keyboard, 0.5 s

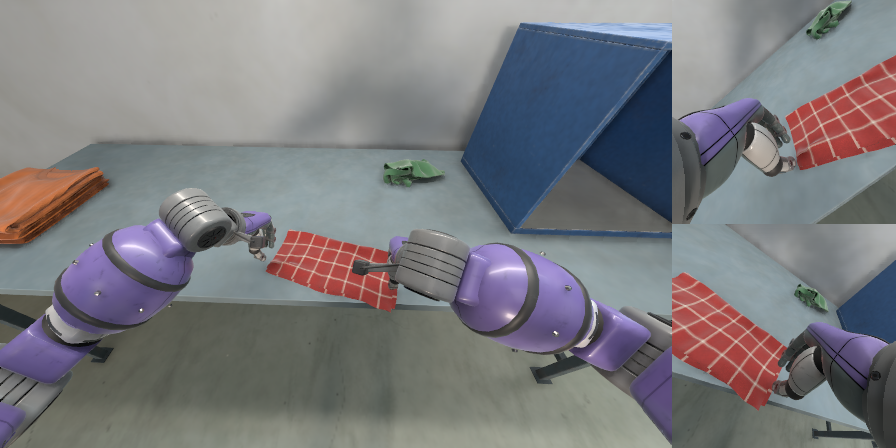R 121 414 260, 0 100 0, 22 0 98, 23, tips 15 28 124, 21 66 125, 4 66 125, -13 66 122. L -165 415 331, 0 100 1, -16 1 -99, 23, tips 15 -28 124, 21 -66 126, 4 -66 125, -13 -67 122. Base. Head 0 45. Camera 1305, 0 71 71, 100 0 0

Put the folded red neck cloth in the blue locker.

R> x1 L> x1 B 2 -45 5.8
